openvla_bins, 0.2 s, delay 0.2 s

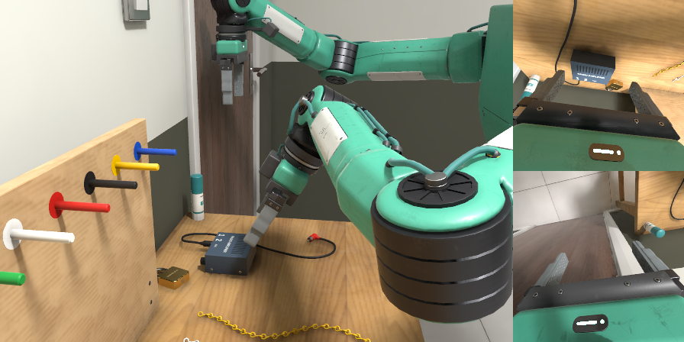R -53 -174 1115, 1 95 30, -16 30 -94, 110. L 4 83 802, -50 80 34, -17 29 -94, 110. Camera 406, 0 -95 -30

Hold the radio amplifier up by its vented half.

128 128 128 128 128 128 255 128 130 130 128 128 131 255
